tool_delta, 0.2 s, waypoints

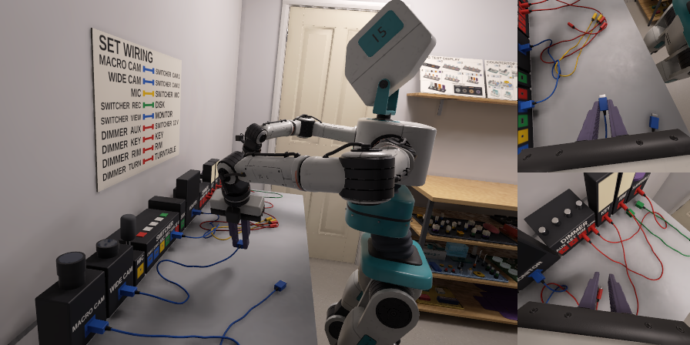R -47 366 1180, -19 93 30, 85 0 53, 22. L -15 393 786, 10 91 41, 97 0 -24, 19. Base. Camera 468, 2 23 97, 100 -9 0

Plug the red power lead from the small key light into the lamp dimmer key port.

R462499497496498512500 L492478495515501469481 B500500500
